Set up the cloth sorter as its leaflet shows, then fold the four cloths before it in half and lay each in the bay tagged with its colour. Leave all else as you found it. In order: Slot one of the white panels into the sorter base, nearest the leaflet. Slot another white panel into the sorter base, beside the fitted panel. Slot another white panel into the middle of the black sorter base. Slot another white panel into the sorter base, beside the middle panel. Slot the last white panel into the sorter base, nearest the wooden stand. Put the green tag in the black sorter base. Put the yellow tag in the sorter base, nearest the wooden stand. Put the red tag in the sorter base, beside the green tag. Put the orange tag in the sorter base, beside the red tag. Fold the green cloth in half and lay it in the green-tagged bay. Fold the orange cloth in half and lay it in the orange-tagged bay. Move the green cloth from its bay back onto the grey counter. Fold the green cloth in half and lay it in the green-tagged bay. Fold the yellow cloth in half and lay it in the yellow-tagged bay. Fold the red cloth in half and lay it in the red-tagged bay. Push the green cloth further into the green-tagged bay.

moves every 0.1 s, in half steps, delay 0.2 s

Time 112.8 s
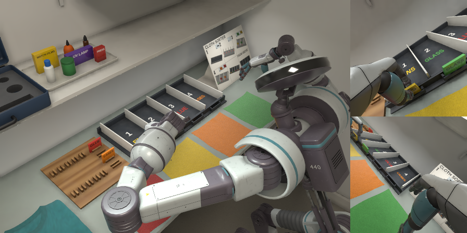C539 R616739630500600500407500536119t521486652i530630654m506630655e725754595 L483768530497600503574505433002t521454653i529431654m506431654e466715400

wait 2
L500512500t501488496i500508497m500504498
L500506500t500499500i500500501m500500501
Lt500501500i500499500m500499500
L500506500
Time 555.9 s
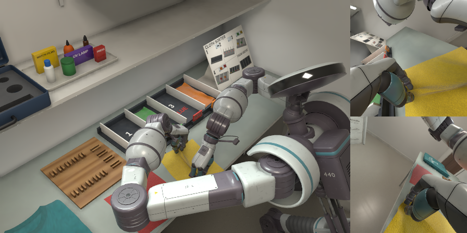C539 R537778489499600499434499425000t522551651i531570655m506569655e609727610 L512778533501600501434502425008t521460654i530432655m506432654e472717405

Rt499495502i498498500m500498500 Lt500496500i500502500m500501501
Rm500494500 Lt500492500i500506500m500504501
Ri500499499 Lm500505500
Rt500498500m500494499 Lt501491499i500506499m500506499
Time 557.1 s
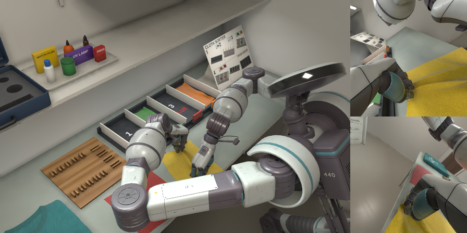C539 R537778489499600499434499425000t522549653i530566655m506562653e609727610 L512778533501600501434502425000t522452654i535438655m505441653e472717405

Li494518492
hold
hold
hold
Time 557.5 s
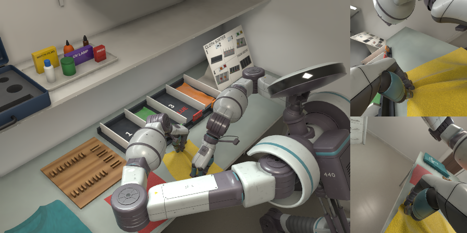C539 R537778489499600499434499425000t522549653i530566655m506562653e609727610 L512778533501600501434502425000t519451654i530437655m505442653e472717405

Li503520492
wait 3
R500504502 L496498500
R502500506 L494496496
R504496508 L492492494
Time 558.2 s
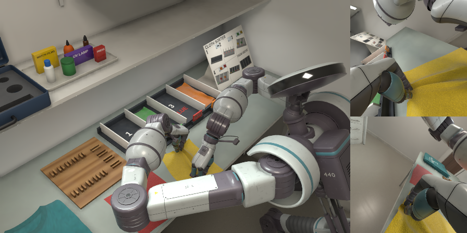C539 R537778489499600499434499425000t522549653i530566655m506562653e609727610 L512778533501600501434502425000t517452654i526437655m505442653e472717405

R506492508 L492490492
R506486508 L492486488
R506482510e510480508 L492484486
R506482510 L492482486
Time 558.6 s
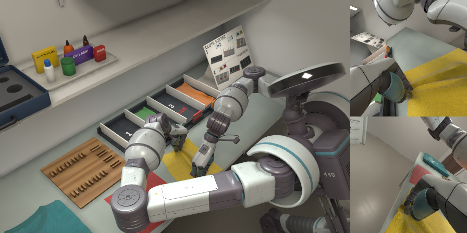C539 R537777490499600499434499425000t521549653i530566655m506562653e610726611 L510776532501600501434502425000t517452654i526437655m505442653e472717404

R506480508 L492482488
R504480506 L492480490e500484488
R502478506 L494478490
R502478504 L494478492
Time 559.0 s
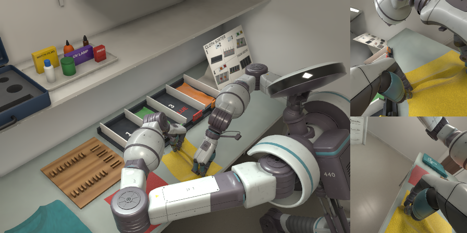C539 R539773492499600499434499425000t521549653i530566655m506562653e612723613 L509773529501600502434502425000t517452654i526437655m505442653e473715400

R502478502 L494478492
R502478502 L494478492
R500478502 L494476492
R500478500 L494476494
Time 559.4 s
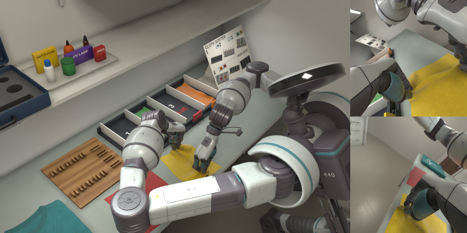C539 R539768493499600499434499425000t521549653i530566655m506562653e612720613 L508768527501600502434502425000t517452654i526437655m505442653e473713398

R500478500498500500500e502482502 L494478494
R498476498 L494478494
R496476498 L494478494500500498500
R496478496 L494478494
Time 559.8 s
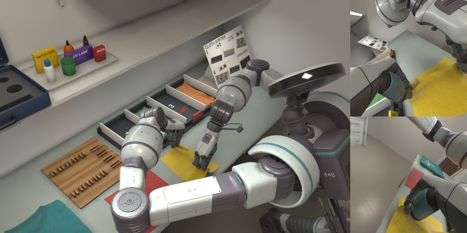C539 R539764493499600499434498425000t521549653i530566655m506562653e612717614 L506763526501600502434502425000t517452654i526437655m505442653e473711396

R496478496 L492478494
R496478496 L494476496
R496476496500500502500 L496476496
R494476496 L496476496502500500500
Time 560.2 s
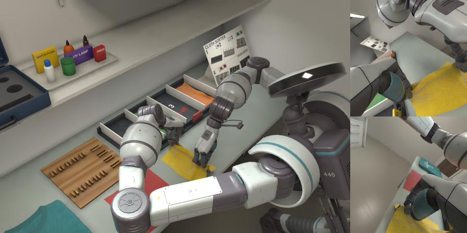C539 R538759492499600498434498425000t521549653i530566655m506562653e611714613 L505758524502600502434503425000t517452654i526437655m505442653e474709395

R494476494 L494476494
R494476494 L494478494500500498500
R496476494 L494478496500500498500
R496478496 L494478496
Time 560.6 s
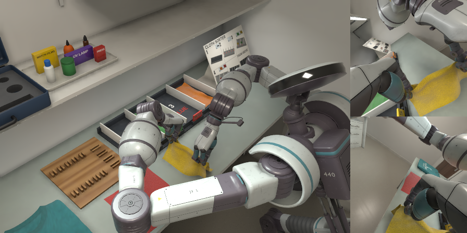C539 R537754491498600498434498425000t521549653i530566655m506562653e609711613 L504753523502600503434503425000t517452654i526437655m505442653e474708394

R494478496498500500500e494480498 L494476496
R494480496e494482498 L496480496e502488494
R496482496 L496482496502500498500e502488494
R498486496 L496486498
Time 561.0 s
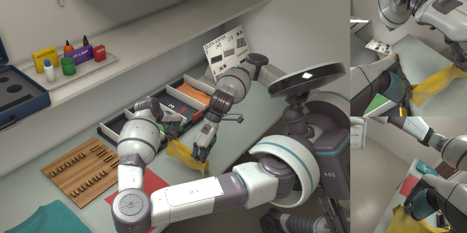C539 R536749490498600498434497425000t521549653i530566655m506562653e608708612 L503748522503600503434504425000t517452654i526437655m505442653e474707393

R498492498 L496492498500500500500
R500496500
R500498500 L500498500
hold
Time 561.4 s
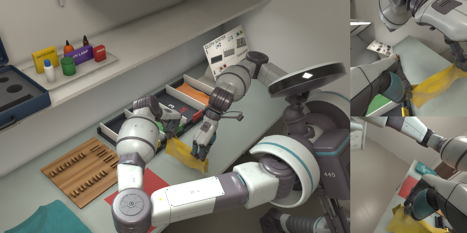C539 R536746490498600498434497425000t521549653i530566655m506562653e607705612 L502745522504600504434505425000t517452654i526437655m505442653e475705392

hold
hold
hold
hold
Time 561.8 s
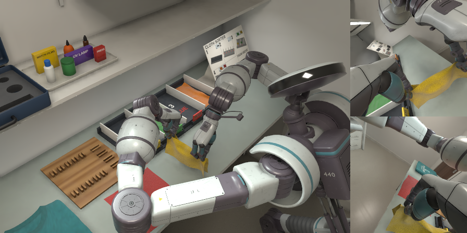C539 R536745490498600498434497425000t521549653i530566655m506562653e607705612 L502745522503600503434505425000t517452654i526437655m505442653e475705392

hold
hold
hold
hold
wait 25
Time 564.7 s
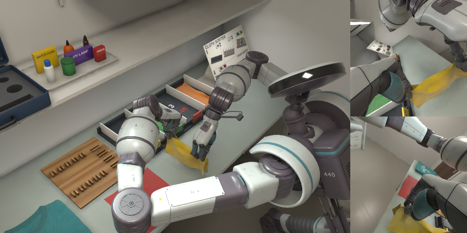C539 R536745490498600498434497425000t521549653i530566655m506562653e607705612 L502745522503600503434505425000t517452654i526437655m505442653e474705392

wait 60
R494500496 L494500494
R488498490 L486498488502500498500
R480496482500500502500 L478496482
R472496476 L472496476504500496500
R466494470498500502500 L466496470
R460494468 L460494466504500496500
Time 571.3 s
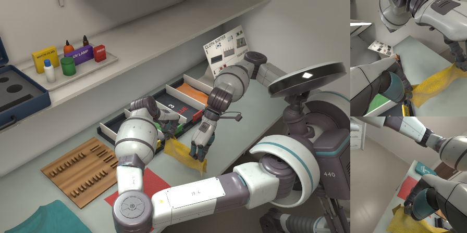C539 R533745488498600497434497425000t521549653i530566655m506562653e604705610 L500745520504600504434506425000t517452654i526437655m505442653e475706389

R458494466498500502500 L458492466504500498500
R458494464498500504500e458494474 L456494464504500496500
R460494464 L456496464504500496500
R458492466498500502500 L456494464504500496500e514494468
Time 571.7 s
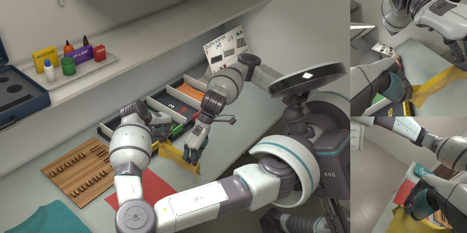C539 R526744481497600496434495425000t521549653i530566655m506562653e595705605 L492743513507599508434510425000t517453654i526438654m505441653e478707382

R458492468496500502500 L458494466504500498500e514492470
R456494470496500504500 L454492470504500498500
R452494476 L452494476504500498500
R450496482498500504500 L448496482502500496500
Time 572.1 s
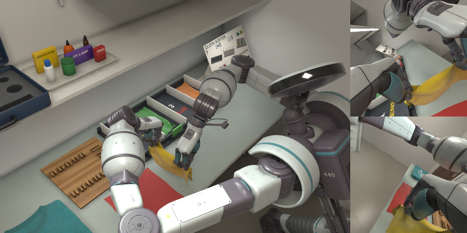C539 R517742473496600495434493425000t521549653i530566655m506562653e586704598 L483742505510599511435515426000t516454654i526439654m505441653e482706375

R448494494496500504500 L446498492502500496500
R448496502496500504500 L446496502504500496500
R448496512 L446496512
R450498520498500504500e496504498 L448498518502500500500
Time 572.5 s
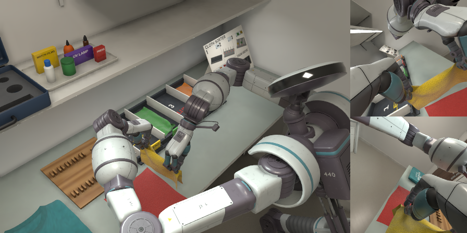C539 R507741468494600493434491425000t521549653i530566655m506562653e580705593 L473741500513598514435519426000t516454654i526439654m505441654e483707373

R452500528496500504500e502506502 L450500526502498500500e484498534
R456500534 L454502532502498500500
R458498536498502504500 L458498536502500500500
R460500536498502504500 L462502536502500500500
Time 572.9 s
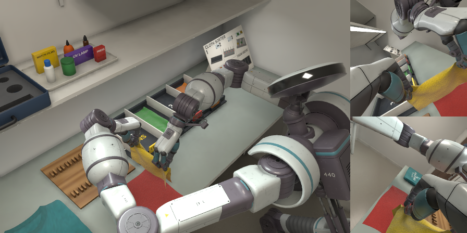C539 R496741472492599491434488425000t521549653i530566655m506562653e579707592 L462740504514598516436522427000t516454654i526439654m505441654e480708379

R460500538498500502500 L460500536
R460500538498500502500 L458502536502500502500
R460500536498500502500 L460500538504500502500e486500546
R460502536498500504500 L460502538m502507496e488496544
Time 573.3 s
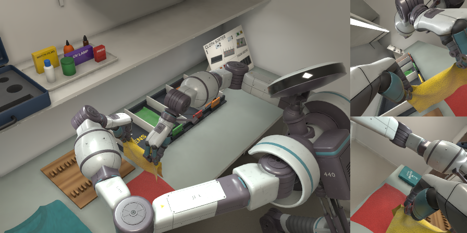C539 R487740479490599489434485426000t521549653i530566655m506562653e579710592 L453740511515597518436523427000t516454654i526439654m505441654e476709388

R460500536498500504500 L460500538502498500500e488500548
R460502538 L458500536502498500500e488502550
R458500538498500502500 L458500538e490500550
R458502538496500502500 L458502536502500502500e490498552
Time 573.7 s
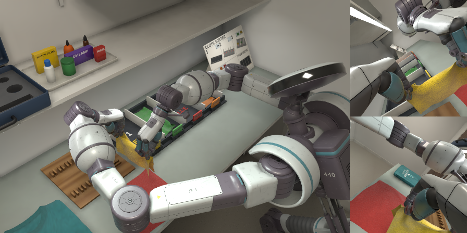C539 R478741487489599487435483426000t521549653i530566655m506562653e580712592 L444740518515597520436525427000t516454654i526439654m506440654e473709399

R460500538 L458502536502500502500
R460500538498502504500e496502496 L458502536502500500500
R460500536 L460500538502500500500
R460500538498500504500 L460500538
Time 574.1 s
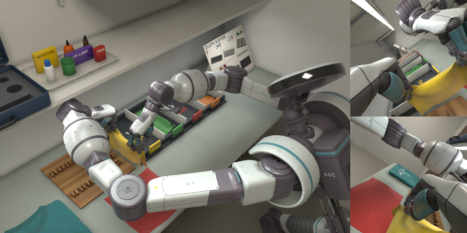C539 R469741494488598485435481426000t521549653i530566655m506562653e579715591 L435741526515597521436526428000t516454654i526439654m506440654e470709410

R460500536 L460500538502498502500
R460500538498500502500 L458502538
R460502536498500502500 L458502538502500500500e502492570
R460500538 L458502536502500500500e504488572
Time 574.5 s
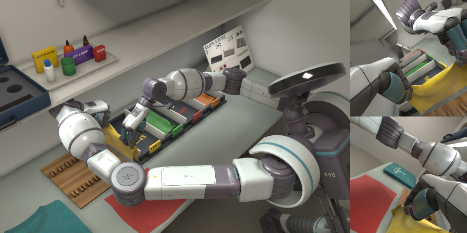C539 R460740502486598484435478427000t521549653i530566655m506562653e577716589 L426741534516596523436527428000t515455654i526441654m506440654e469709423

R460502538500502502500 L458504538e508490578
R462506534 L462506536502500500500e509494584
R470514528504500498500 L472514530e512494568
R478520520508500494500 L480522520
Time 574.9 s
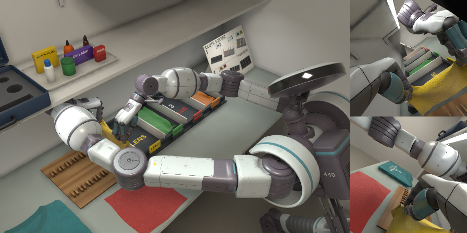C539 R451741510485597483435477427000t521549653i530566655m506562653e574718586 L417741541516596524437529428000t515455654i526441653m506440654e469707439

R488520508508500494500 L490524510500498502500
R496518502508500494500 L498518504
L500510500
hold
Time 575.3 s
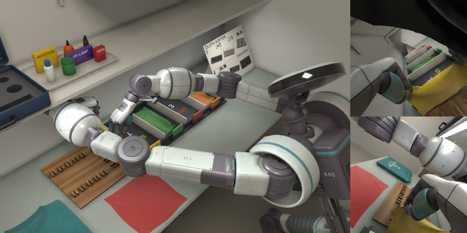C539 R446744514488598486435482426000t521549653i530566655m506562653e571717582 L412745546516595525437530428000t515455654i526441653m506440654e471707450

R502500500
hold
hold
hold
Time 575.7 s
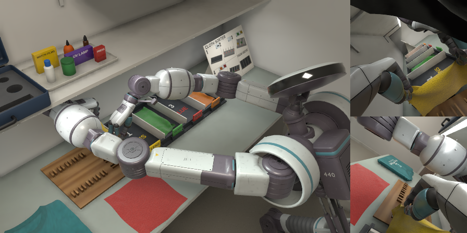C539 R446746514490599488435484426000t521549653i530566655m506562653e570716581 L412746546515596525437529428000t515455654i526441653m506440654e471708450

hold
hold
hold
hold
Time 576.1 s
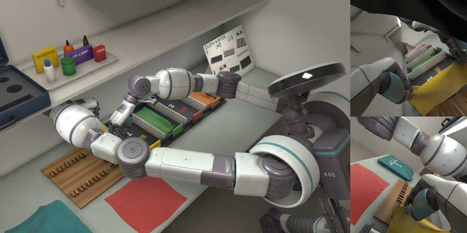C539 R446746514490599488435484426000t521549653i530566655m506562653e570716581 L412746546515596525437529428000t515455654i526441653m506440654e471708450

hold
hold
hold
hold
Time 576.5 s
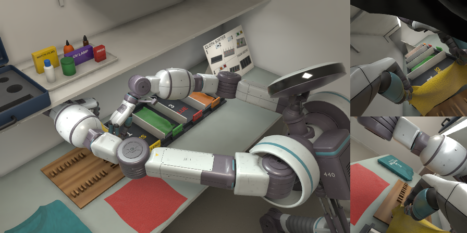C539 R446746514490599488435484426000t521549653i530566655m506562653e570716581 L412746546515596525437529428000t515455654i526441653m506440654e471708450

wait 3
L500500502498500502500
R502500498 L498500504496500504500
R504500496 L498498504494500504500
R504500496 L498498504494500504500
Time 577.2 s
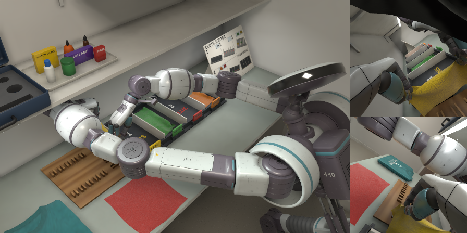C539 R446746514490599488435484426000t521549653i530566655m506562653e570716581 L412746546515596525437529428000t515455654i526441653m506440654e471708450

L498498502496500504500
hold
hold
hold
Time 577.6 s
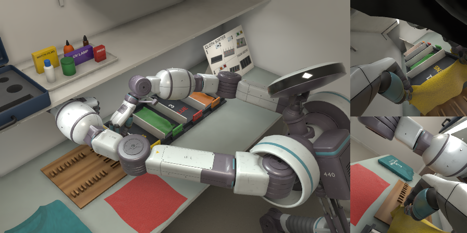C539 R447746514490599488435484426000t521549653i530566655m506562653e570716582 L412746547513597521436524427000t515455654i526441653m506439654e471707452

hold
hold
hold
hold
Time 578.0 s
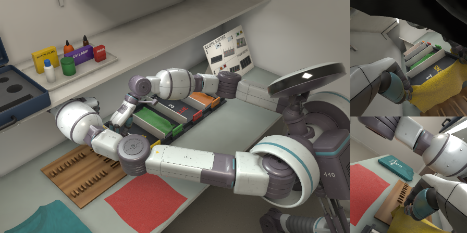C539 R447746513490599488435484426000t521549653i530566655m506562653e570716582 L411746546512597521436524427000t515455654i526441653m506439654e471706452

hold
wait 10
R500500502 L502500500498500502500
R498500502
R498500502 L504500498496500504500
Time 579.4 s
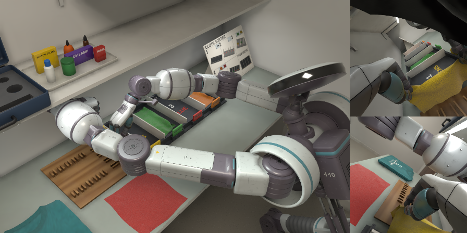C539 R447746513490599488435484426000t521549653i530566655m506562653e570716582 L411746546512597521436524427000t515455654i526441653m506439654e471706452

R496500502e496492498 L504500498
L502500498498500502500
L502500500
hold
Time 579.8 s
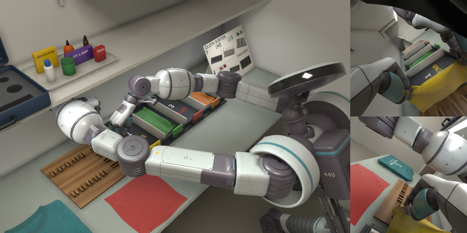C539 R446746514490599488435485426000t521549653i530566655m506562653e570716582 L412746546510598518436520426000t515455654i526441653m506439654e471706450

hold
hold
Lt509472490i502511495m500505497
Lt506490497i501494502m500493500
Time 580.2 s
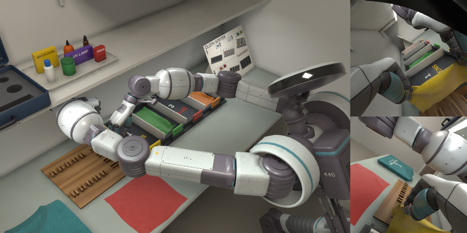C539 R446746514490599488435484426000t521549653i530566655m506562653e570715582 L412746546510598518435520426000t515455654i526441653m506439654e471706449

Li501494502
Li502494502m501493500
Li502494502m500493500
Li503494501m500493499
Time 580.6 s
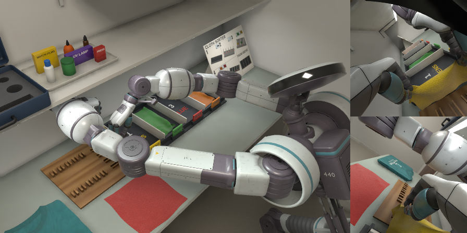C539 R446746514490599488435484426000t521549653i530566655m506562653e570715582 L412746546510598518435520426000t516451653i527435656m506433654e471706449

Li502494501m500493499
Li501494501m500493499
Li500500499m500492500
Li500503499m500491501
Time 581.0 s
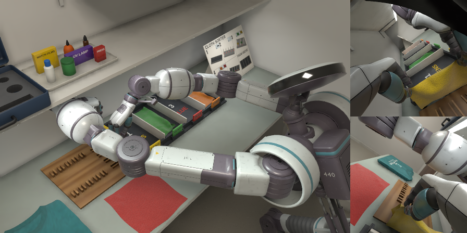C539 R446746514490599488435484426000t521549653i530566655m506562653e570715582 L412746546510598518435520426000t520445651i531428657m506425653e471706450

Lm500490502
Li500505498m500492501
Li499503499
Li499503499
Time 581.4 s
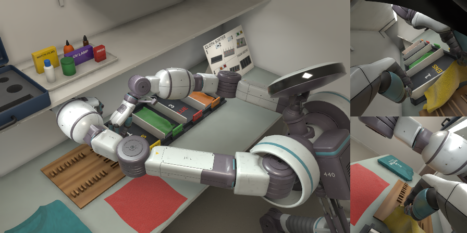C539 R446746514490599488435484426000t521549653i530566655m506562653e570715582 L412746546510598518435520426003t520445651i531429656m506414654e471706450

Li499504498
Li500503498
Li500503498
R502498498 L500500498i500505497
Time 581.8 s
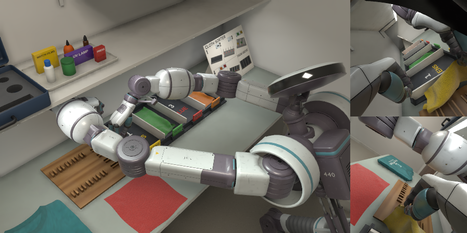C539 R446746514490599488435484426000t521549653i530566655m506562653e570715582 L412746546510598518435520426004t520446651i530432655m506410654e471706450

R508494494 L502498494i500506497
R514490490498500502500 L504498488i500507497
R520484484494500506500 L508496482i500508496
R526480480492500506500 L510496478
